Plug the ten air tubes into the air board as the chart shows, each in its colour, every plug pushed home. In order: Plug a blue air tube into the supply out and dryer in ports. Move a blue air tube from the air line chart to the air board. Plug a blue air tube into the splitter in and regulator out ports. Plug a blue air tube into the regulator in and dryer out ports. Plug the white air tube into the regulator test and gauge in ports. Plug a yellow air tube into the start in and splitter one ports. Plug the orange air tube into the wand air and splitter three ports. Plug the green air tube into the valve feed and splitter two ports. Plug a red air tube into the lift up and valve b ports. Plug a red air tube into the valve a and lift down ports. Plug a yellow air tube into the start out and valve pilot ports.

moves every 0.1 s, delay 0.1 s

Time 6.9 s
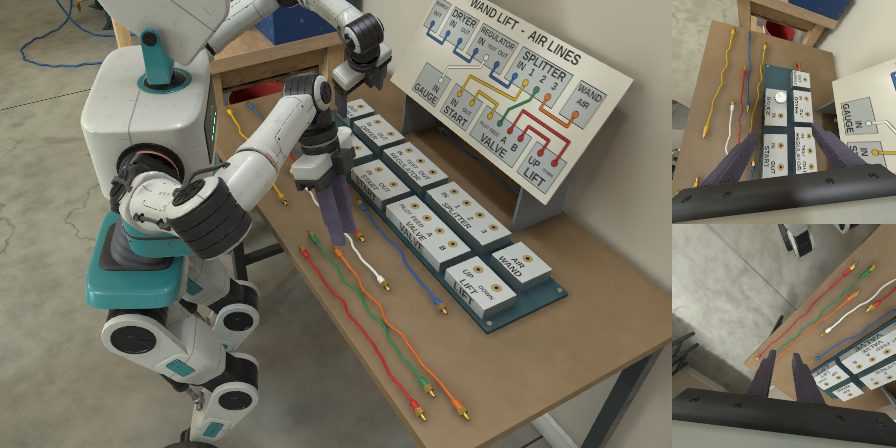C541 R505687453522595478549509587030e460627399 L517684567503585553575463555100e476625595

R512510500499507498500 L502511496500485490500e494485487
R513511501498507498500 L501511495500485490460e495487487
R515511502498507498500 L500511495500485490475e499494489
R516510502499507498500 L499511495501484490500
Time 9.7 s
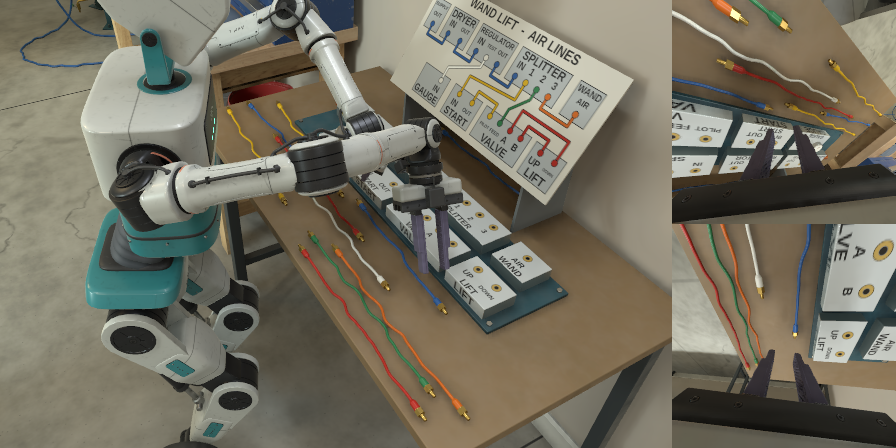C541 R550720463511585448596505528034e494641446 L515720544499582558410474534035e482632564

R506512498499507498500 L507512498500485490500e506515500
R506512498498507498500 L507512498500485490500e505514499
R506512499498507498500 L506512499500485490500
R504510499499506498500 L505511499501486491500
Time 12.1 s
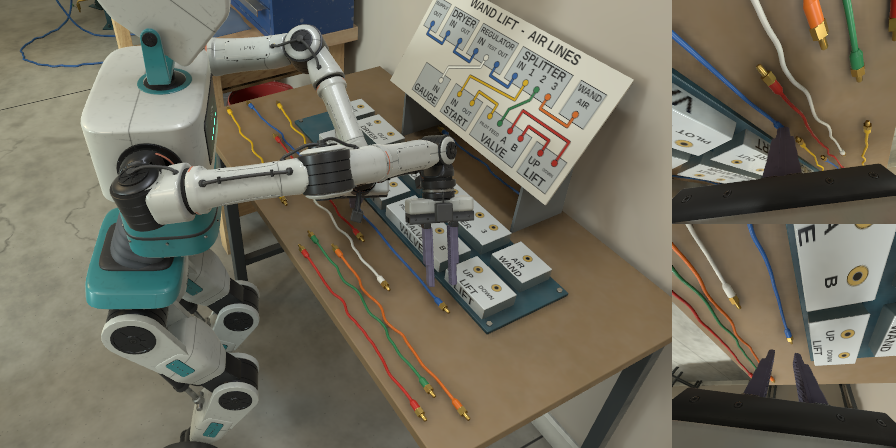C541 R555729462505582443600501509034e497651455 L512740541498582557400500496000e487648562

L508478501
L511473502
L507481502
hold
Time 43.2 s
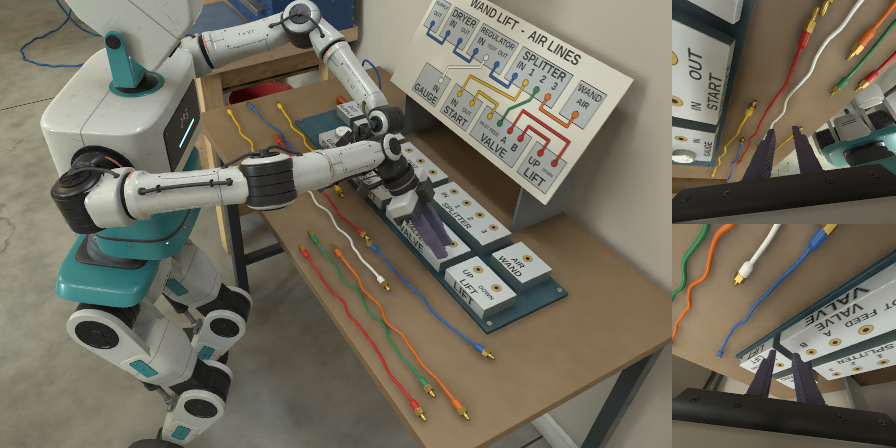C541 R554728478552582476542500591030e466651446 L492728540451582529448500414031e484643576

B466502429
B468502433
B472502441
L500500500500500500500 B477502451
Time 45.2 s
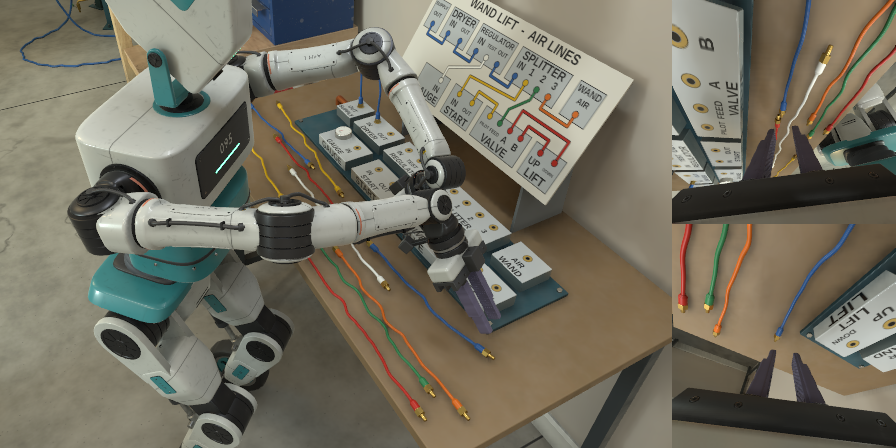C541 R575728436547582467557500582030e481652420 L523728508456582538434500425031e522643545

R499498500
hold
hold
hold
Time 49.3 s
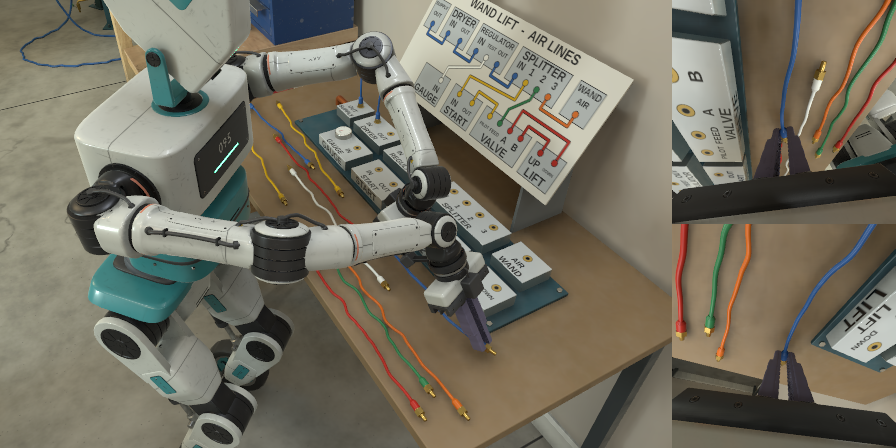C541 R570736430539589476568489573012e479656413 L525736504471589534426501433012e522645546

R488485483516510503500 L513485488490506491500
R487487483516510503500 L514487486490506491500
R487489484517510503500 L515489484490506491500
R486490483516511502500 L515490482489506491500
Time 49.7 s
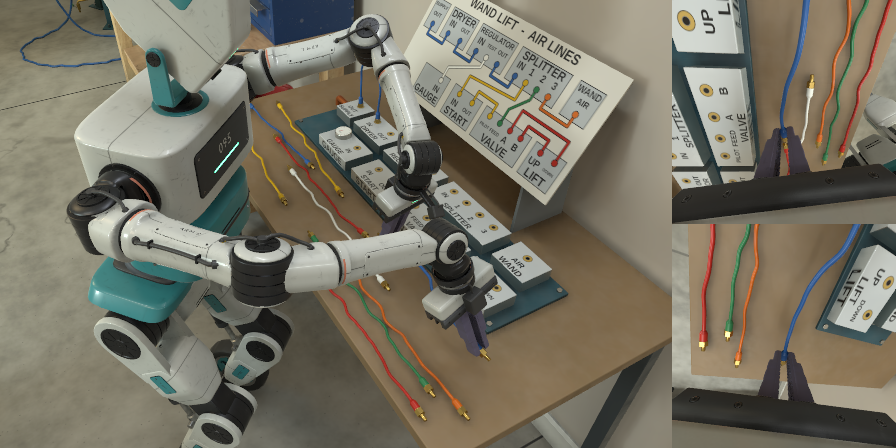C541 R565729422533594497579474555012e471655398 L532729498488597520419502441012e521638553

R486491484516511502500 L515490481489506492500
R486492486516511502500 L515491480489505492500
R486493487515512502500 L516492479489505492500
R486493487514512501500 L515493478489506493500
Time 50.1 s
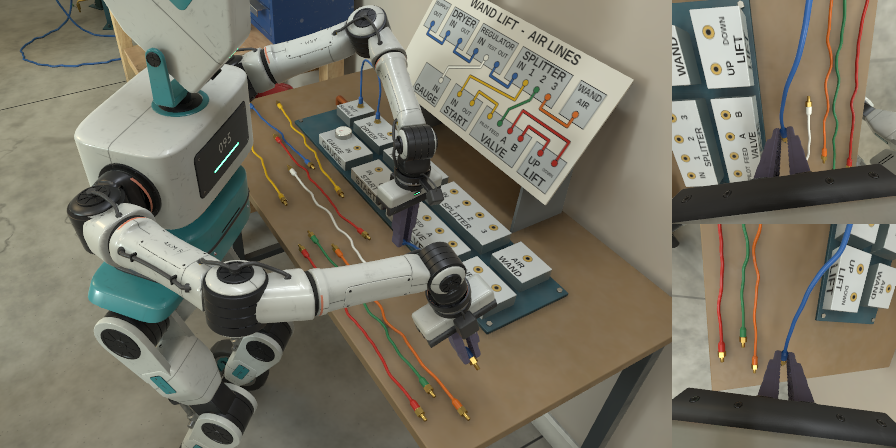C541 R558725415532594514588465533012e463656387 L539725489501600504415503448012e520636557

R487493488515512501500 L515493476489506493500
R487494490515513501500 L514494475489505493500
R487495491514513501500 L514494474489505494500
R488494492514513501500 L514494473489505494500
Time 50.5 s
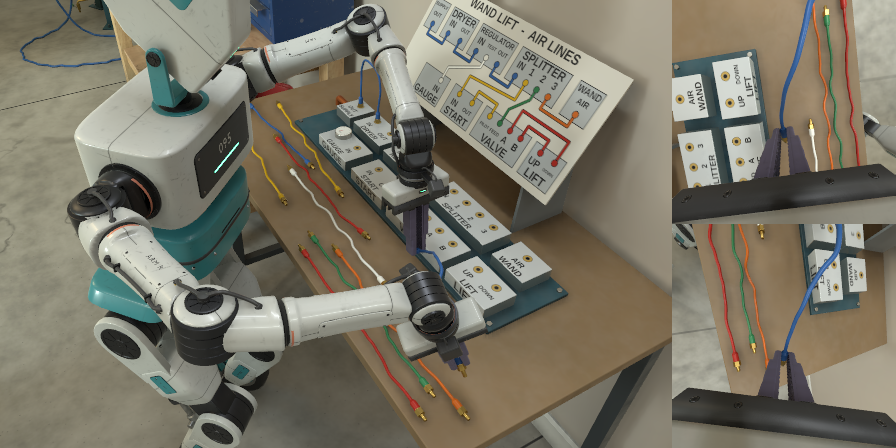C541 R553722411535590526592462510012e456658380 L544722480510599489411504454012e520637558

R489494493514513500500 L513494472488505494500e501503499
R490495493514513500500 L512495471488505494500
R490496494514514501500 L511495470488505495500
R491496496514514501500 L510496469488505496500
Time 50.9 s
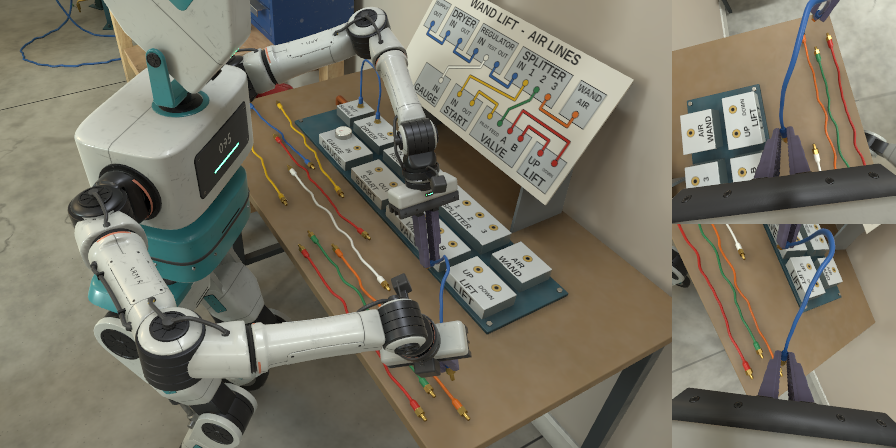C541 R548720407542582538591463480012e443661372 L550719466517593469408504461012e521640558

R492497497513514500500e479503489 L510496468488505495500
R493496497513514500500e480502490 L508497467488505495500
R494496498513514501500e481502492 L507496467488505496500
R495498499513514501500 L506497467488505497500
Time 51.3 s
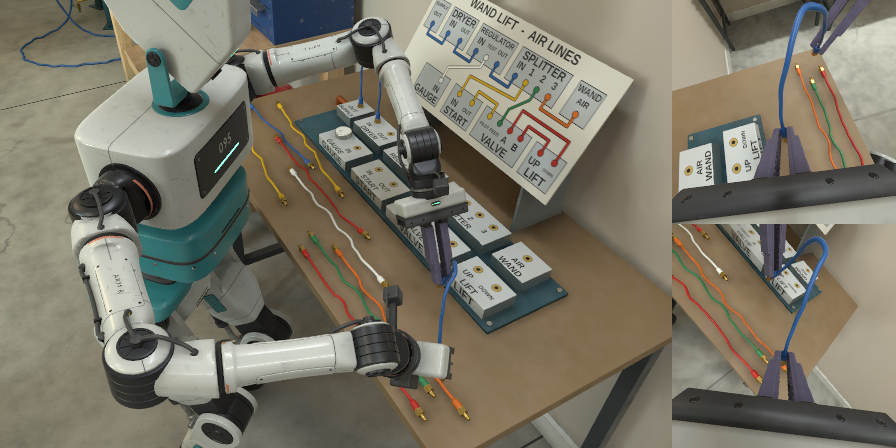C541 R544718406551574543583470454012e434663368 L554718451519585451405503468012e523645555

R497499499512514501500 L505498466488505497500
R499499499512514501500 L503498465488505497500
R501500498512515500500 L501499466488505497500
R502501497512515500500 L500501468487505497500
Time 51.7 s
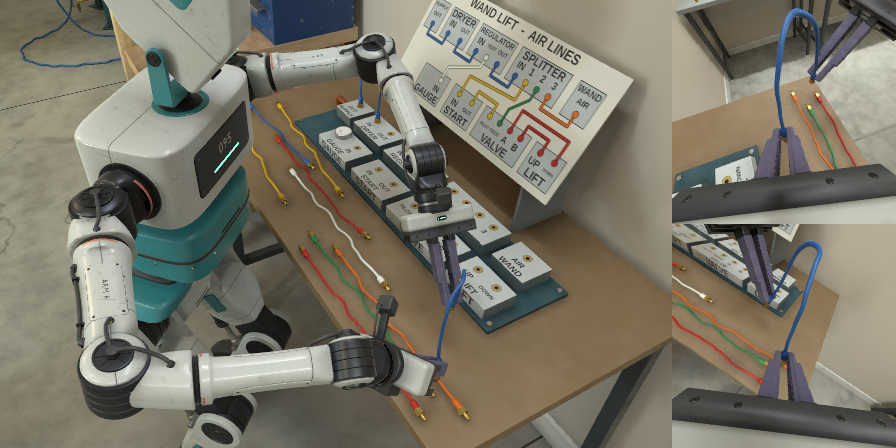C541 R543717405560567544571482432012e428664365 L555717436518575436403502475012e524652550

R502504496512515501500 L500504471487504498500
R503507494512514501500 L499506475488504498500
R502510494510511501500 L498510483490504499500
R501512495507508501500 L499513490493503499500
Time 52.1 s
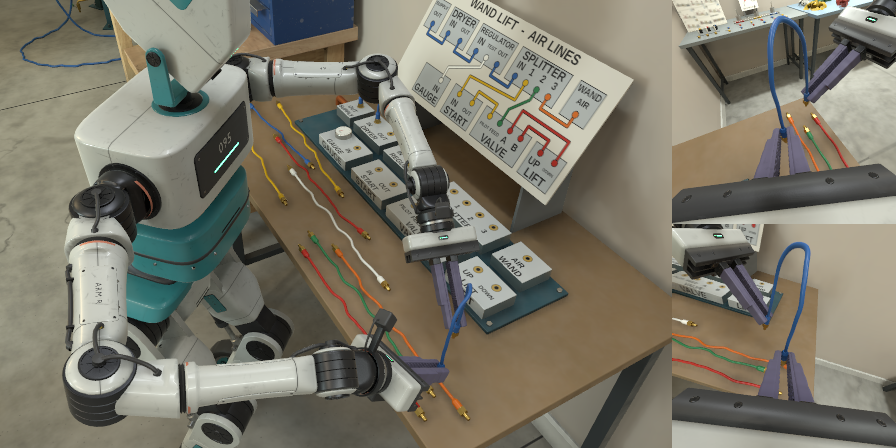C541 R544719404568560542556494417012e425666365 L554719425515563424402500481012e525660548

R501508498503505500500 L500508496496501499500
R500503499
L500500500
R500500500
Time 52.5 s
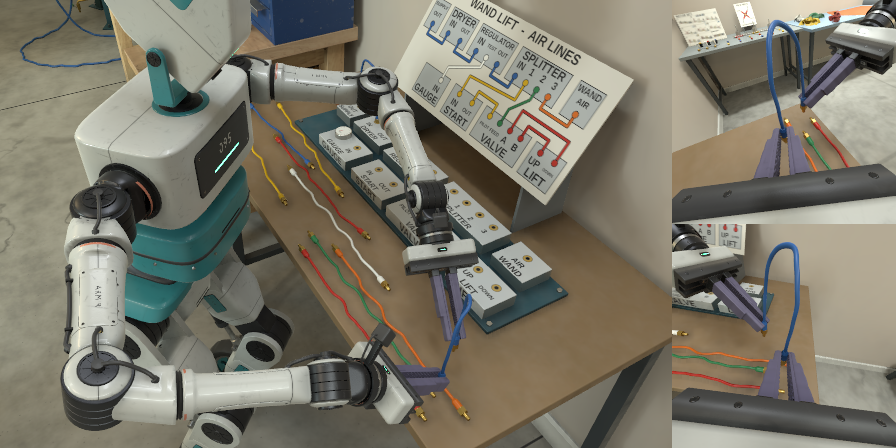C541 R544723402571558540549500413012e424667364 L554722423514557419401500483012e525666548

hold
B500500505
B500500514
B500500525
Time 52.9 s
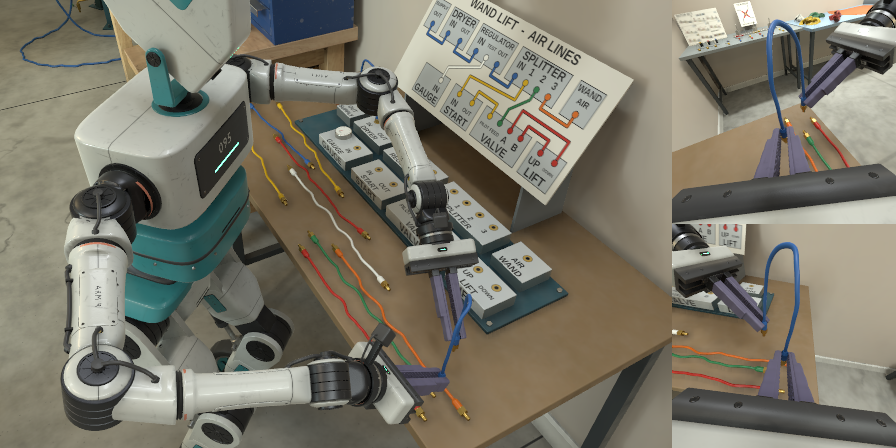C541 R545723403571558541550500413012e426668365 L555722424515557419402500482012e524666549

R501500501 L501500502 B501500535
B501500544
R501500501 B502500552
R500500501 B502500560
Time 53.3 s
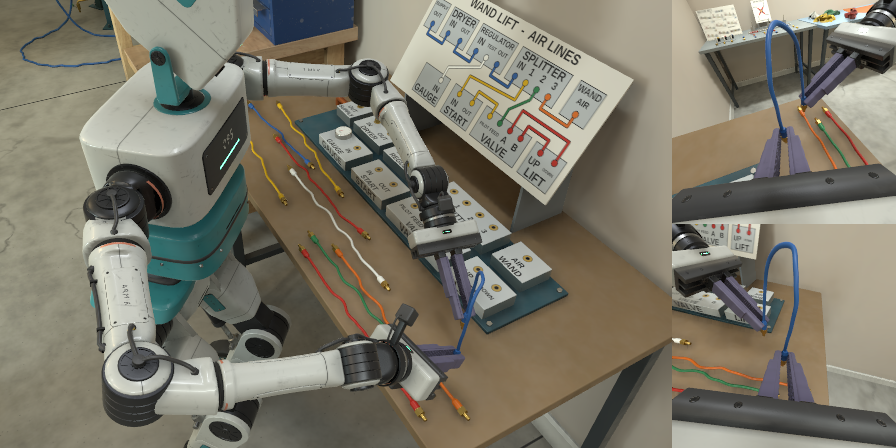C541 R556723419566558549560500420012e444668367 L563722441524557422404500471012e517666563

R500500501 B502500566
R500500501 L500500501 B502500571
B502500575
B503500578
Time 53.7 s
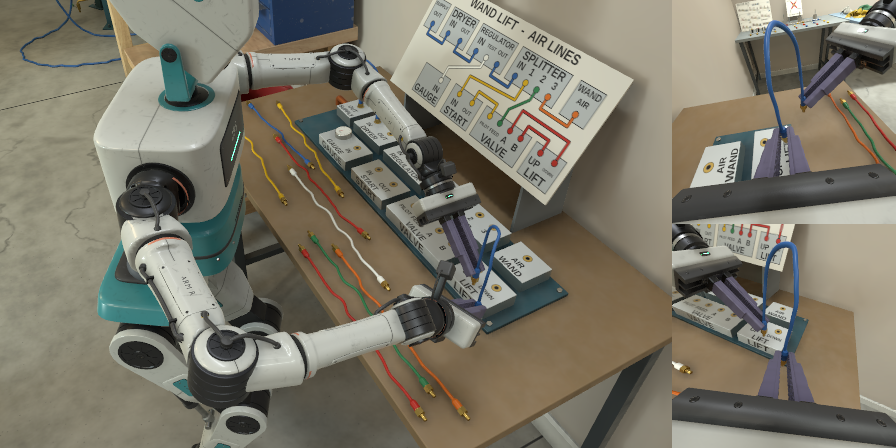C541 R571723450554558561575500434012e473667376 L574722473539557428412500452012e502666584

B503501579
L500500500 B502501579
B502500577
B502500574
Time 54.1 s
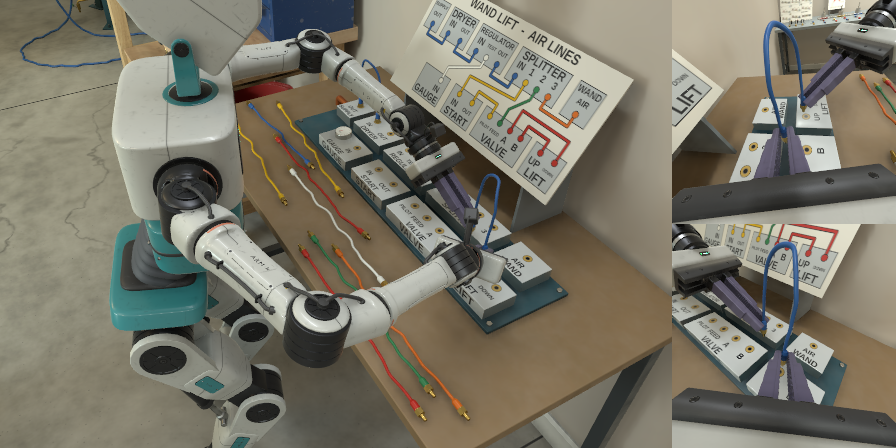C541 R580723489538558572589500454012e503667394 L577722512555557440426500432012e481667602

B502500570
B502500565
B502500559
B502500551
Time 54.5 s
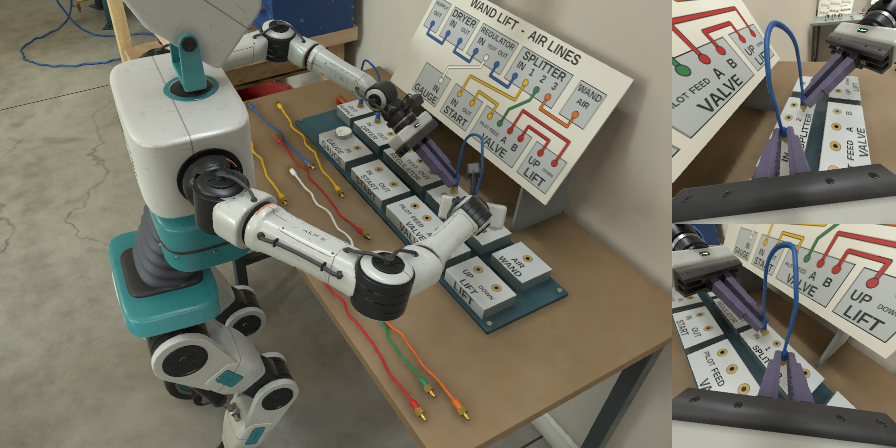C541 R580723520524558578596500471012e519667409 L573722541566557451440500420012e465667611

L501500499 B501500543
R500500499 B501500533
B501500523
L500500499 B501500513
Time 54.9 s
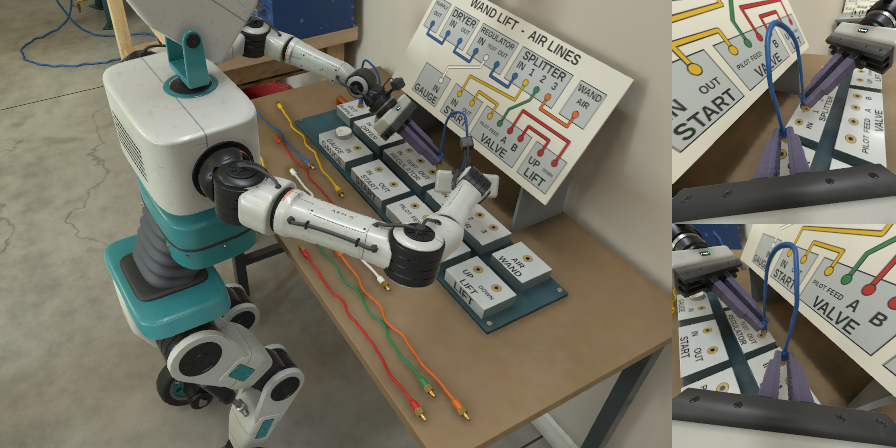C541 R576723542513558580599500484012e531667424 L567722562572557460452500413012e450667616

R501500498 L501500498
hold
L500500500
hold
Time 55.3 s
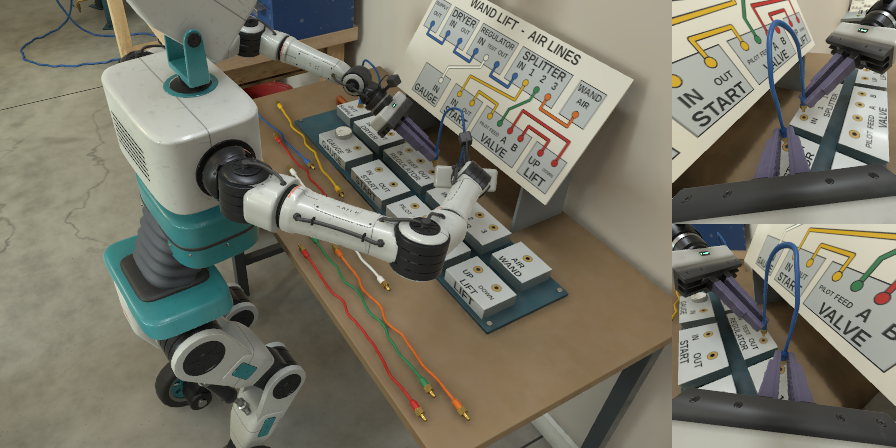C541 R576723545511558581599500486012e533668426 L566722565573557462454500411012e448666617

hold
hold
R499502500501500500500 L499502500499500499500
R498505501 L498505501499500498500
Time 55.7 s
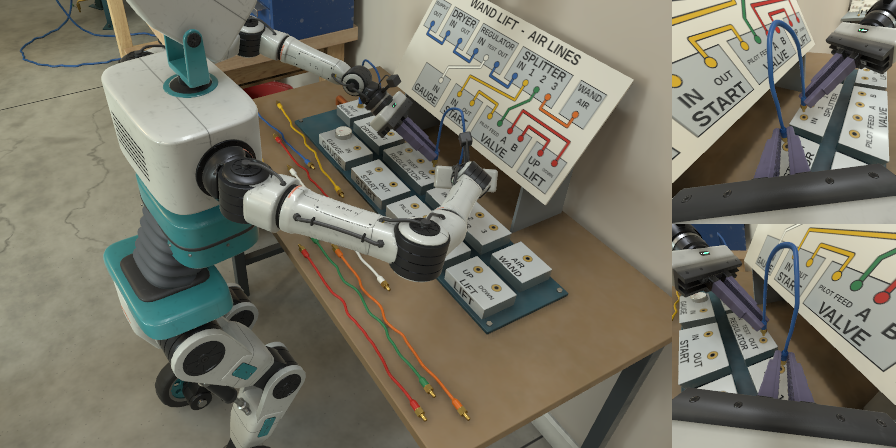C541 R576723545511558581599500486012e533668426 L566722565573557462454500411012e448666617

R499508500501500500500 L498508501499500498500
R500509500 L499509500
R500510500 L500510500
R500509501 L501509500
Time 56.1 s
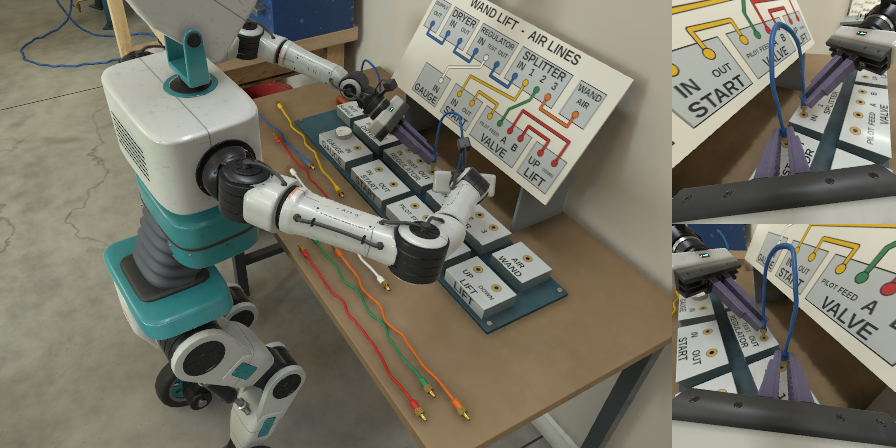C541 R576726545511557582599500486012e533670426 L565726565574555461454500411012e447670618

R499509500 L500509500
R499510499499500500500 L499511500501500501500
R499515498498500501500 L498516501502500503500
R498520497496499502500 L497521501502500504500
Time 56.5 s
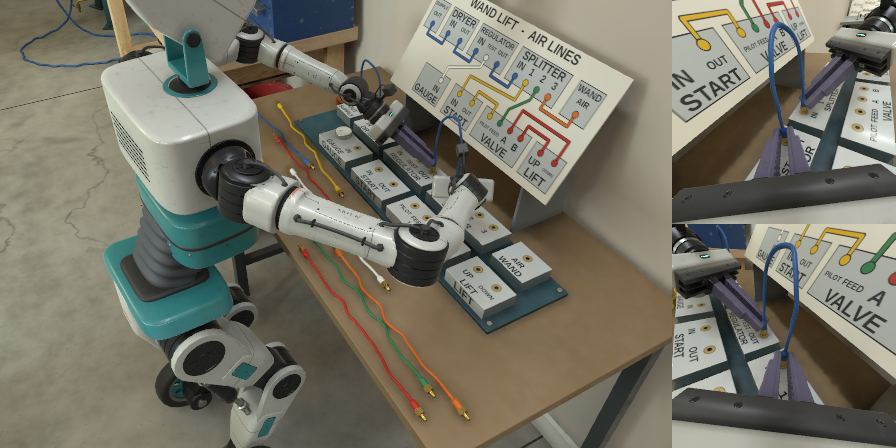C541 R575729545512556582599499486011e533672426 L565728565574555461454500411012e447671617

R497523497495499502500 L496524501502500505500
R497526496 L496528501
R497523497495499502500 L496524501502500506500
hold
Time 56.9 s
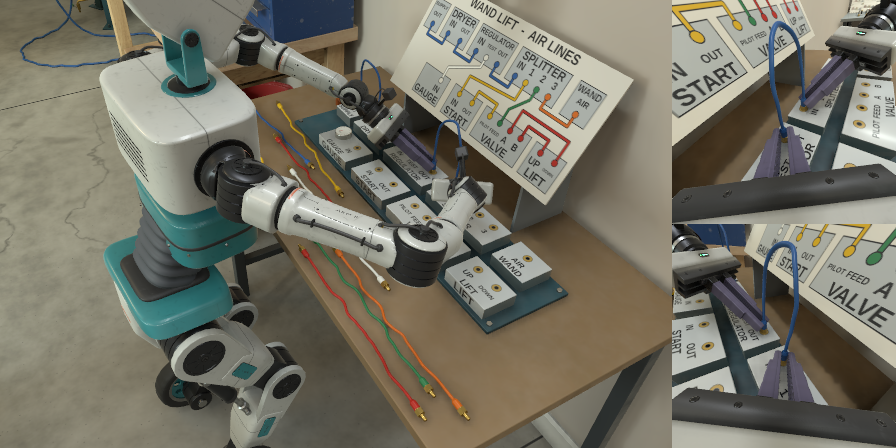C541 R575731545512556582599499486012e533672427 L565730565575555462454501411013e448673617

R497523496494499503500
hold
R497521497495499502510 L496522501501501506510
R498508500498500501503 L498512501501500503504
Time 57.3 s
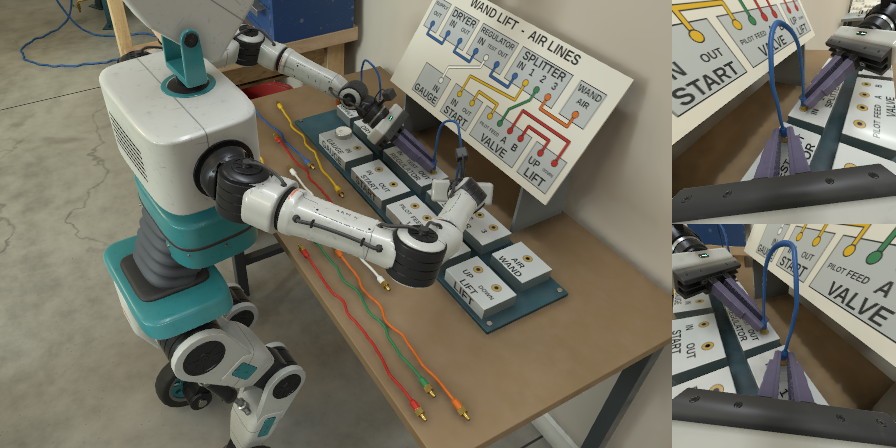C541 R575732544512557581599499486012e533673427 L565730565575555462454501411012e448673617

R500498502501500500515 L499503500501499500515
R500495503 L500501500
L502494499500500500500
hold
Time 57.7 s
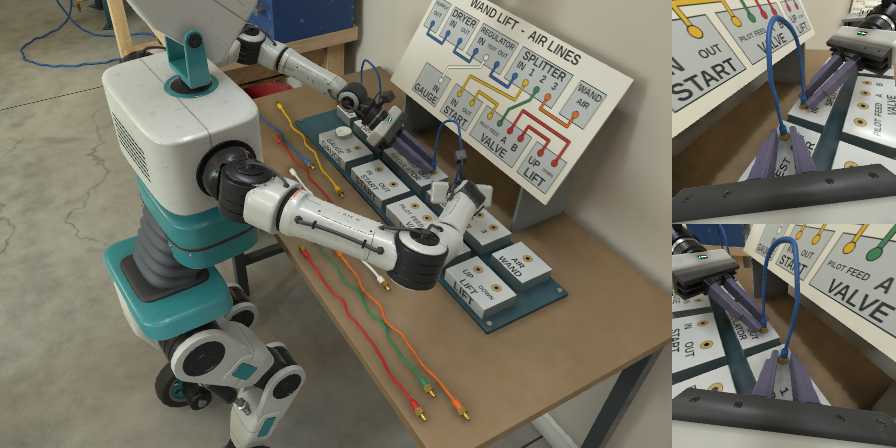C541 R575731545512556582599499486026e533673426 L565730565575554462454502411017e447671617

hold
hold
R500499498500500499504 L499499501500500500508
R499494492 L493495504
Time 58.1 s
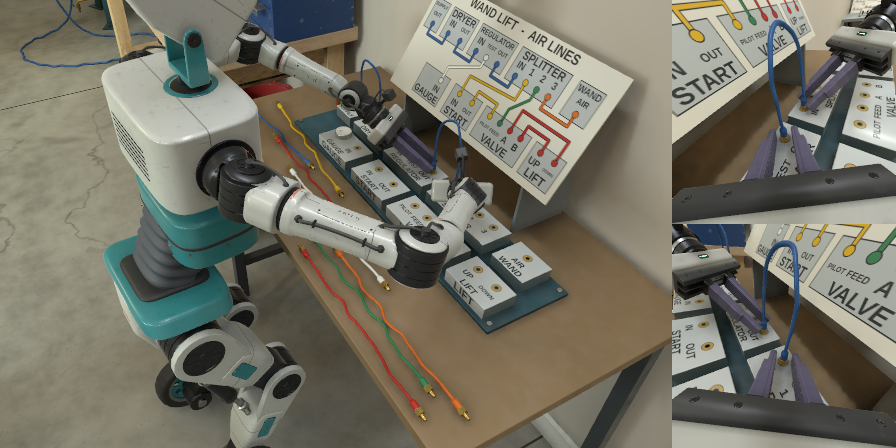C541 R575731545512556582599499486031e533672426 L565730565575554462454501411035e447671617

R497489486499500500500 L486489506501500500500
R491486484495499500500 L480486504504502504500
R486487485490498500500 L478487502507503508500
R483490488486497500500 L477490504510504510500
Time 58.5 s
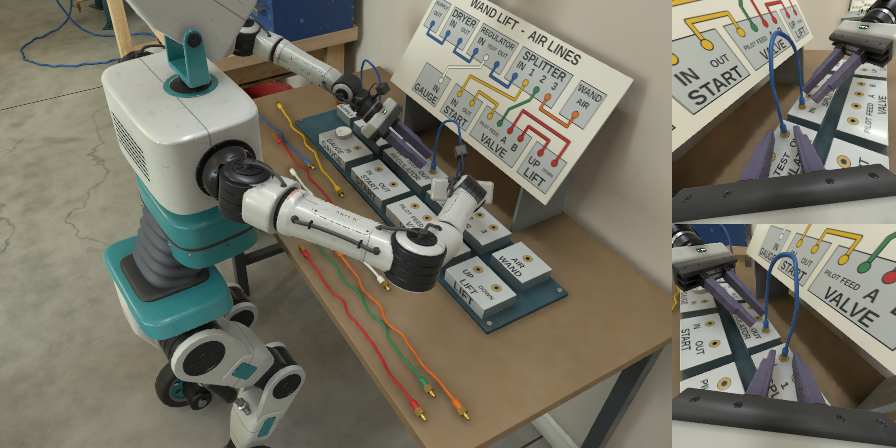C541 R573726539512560579599498487031e531667421 L558725567572559463453503412035e443663621

R481493490484497500500 L477493507512505512500
R480494492483498499500e504479509 L477494513512506513500e500487500
R480495493483498499500e505479512 L477495517512506512500e496480500
R481497493483497500500 L477498524511506512500e499479498
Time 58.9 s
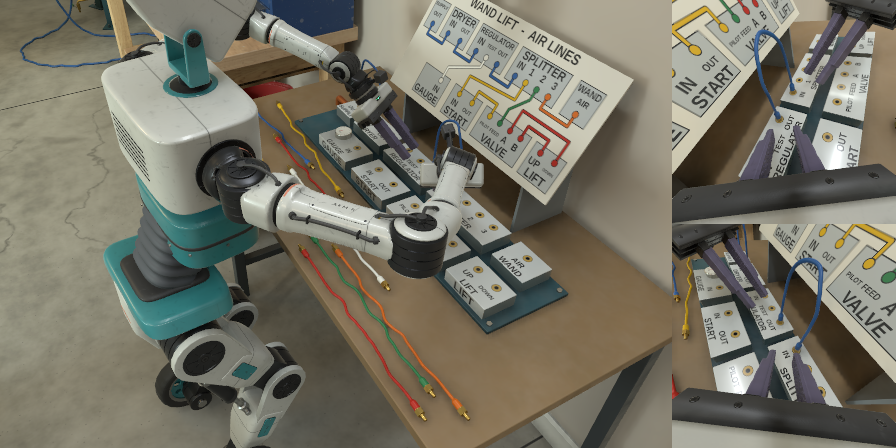C541 R565723535510575565599495491031e531660422 L550722571560574470446510416035e442657622

R481498492484497500500 L480498526511505512500
R483498493486498500500 L484498525510504511500
R487499495488498499500 L487499521509504509500
R493500498493499500500 L493500512
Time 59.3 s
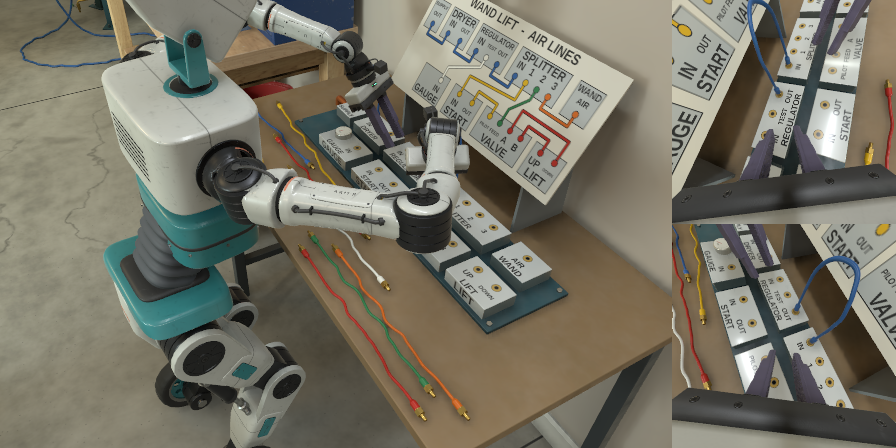C541 R557722532508589544600493496031e534652430 L540721583544588480438514423035e441649621

hold
hold
L500500500
hold
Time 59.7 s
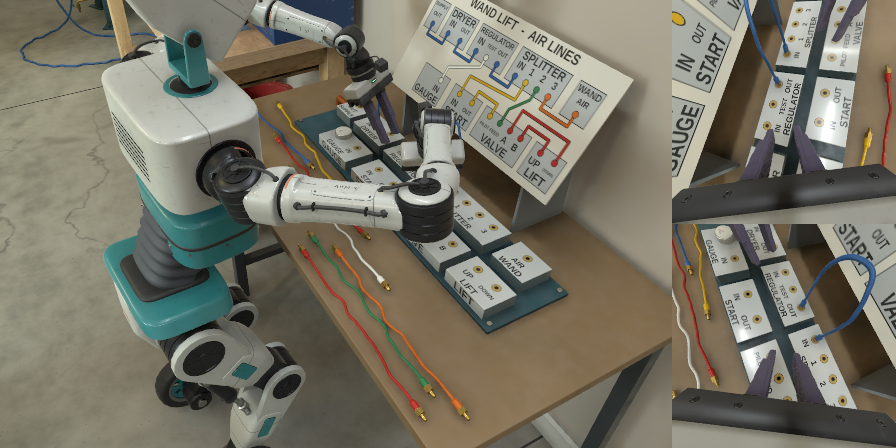C541 R556722532508591541600493497031e534652431 L539721585541589482436514424035e441648621

B500500507
B500500520
R499500501 B500500535
B500500548
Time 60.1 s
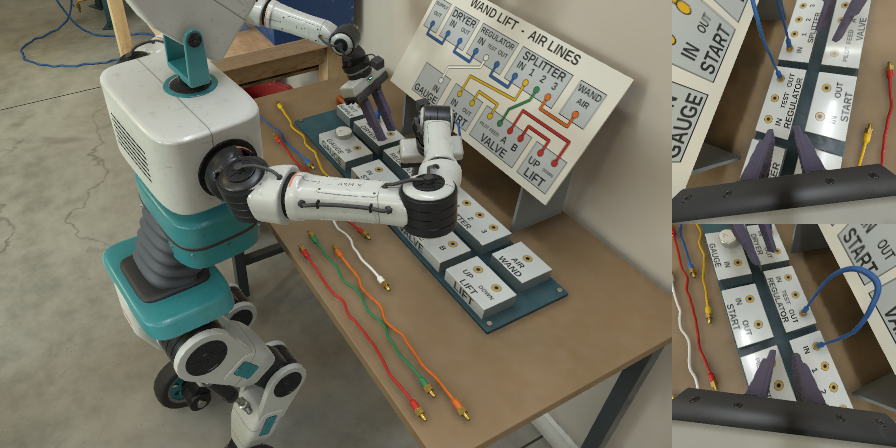C541 R554722537506591541600493501031e536652434 L536721589542589484439514422035e438648621

R499500501 L499500501 B500500558
L499500501 B500500565
R500500501500499499500 B500500570
B500500572
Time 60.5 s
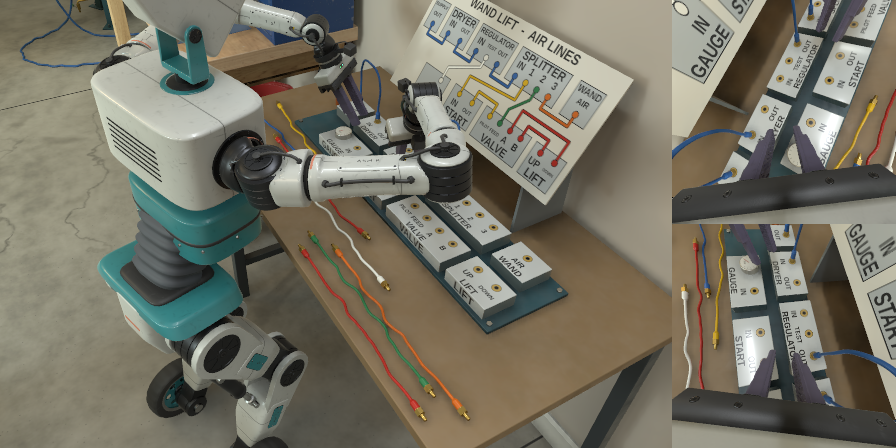C541 R544722565497591541597493522031e548652462 L515721612544589493457514411035e411648623

R500500500500500500500 B500500571
L500500500500500501500 B500500567
B500500559
B500500549
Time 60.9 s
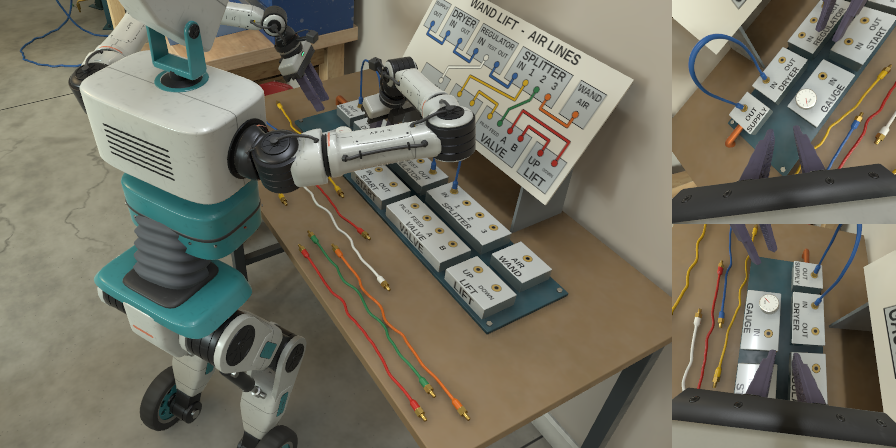C541 R528722589489591540591493542031e554652490 L490721630544590502476514404035e387648618

B500500537
B500500524
R501500499 L501501499
L502501499
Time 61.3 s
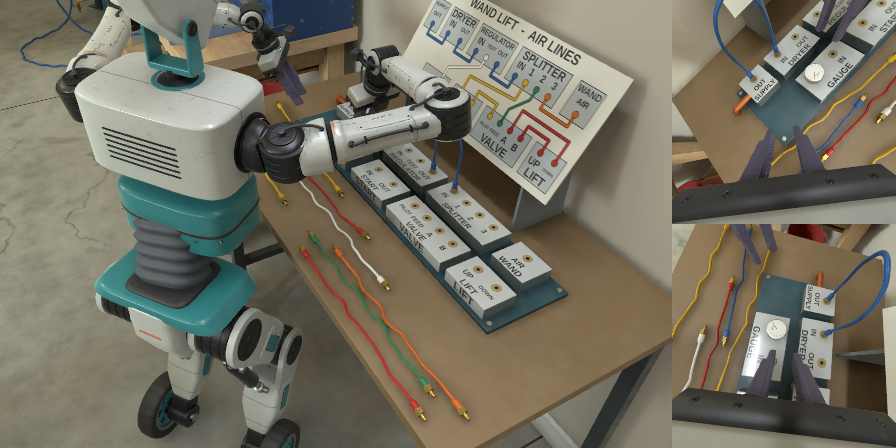C541 R521722597486591539587493549031e554652500 L480721635544590505484514402035e377648615

R501500499
hold
hold
R496500496496499498500 L492500506501502504500
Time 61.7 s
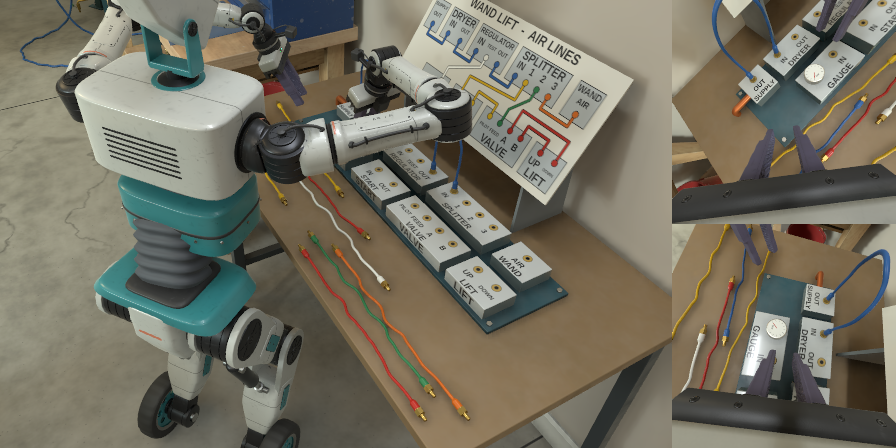C541 R521722597486591539587493548031e554652500 L481721634544590505483514402035e378648615

R492500491492499495500 L484500512503503509500
R487500488489498493500 L478500517504504513500
R485501486487498492500 L475501521504505516500
R484501485486498491500 L474501524504506516500
